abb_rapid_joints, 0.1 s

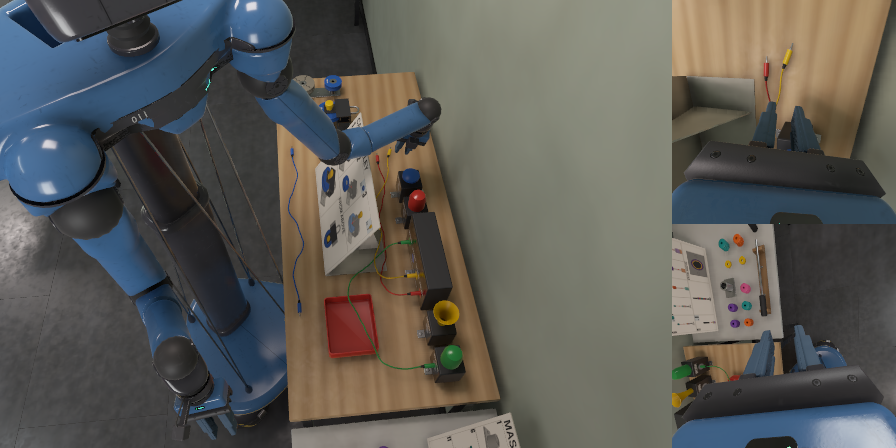R joints 17 -9 140 0 -105 -154, 404 -315 313, 42 -13 -90, -64 -75 -19, 30. L joints 70 20 72 -16 -97 -126, 183 664 127, -28 1 -96, 79 58 -23, 23. Torso joints 832. Base. Camera 700 -313 1379, -34 41 -85, 77 63 0
T_ROB_R: MoveAbsJ [17.0,-9.3,140.5,-0.2,-105.1,-154.3], vmax, fine, tool0;
T_ROB_R: g_MoveTo 30.4;
T_ROB_L: MoveAbsJ [69.6,19.7,72.3,-15.8,-96.9,-125.7], vmax, fine, tool0;
T_ROB_L: g_MoveTo 23.5;
Set_torso [832.5];
Set_base [0.0,0.0,0.0];

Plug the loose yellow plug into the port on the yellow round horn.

T_ROB_R: MoveAbsJ [16.9,-9.4,140.5,-0.3,-105.1,-154.3], vmax, fine, tool0;
T_ROB_L: MoveAbsJ [75.6,23.3,62.4,-14.2,-88.8,-138.1], vmax, fine, tool0;
Set_base [0.1,-0.1,0.0];
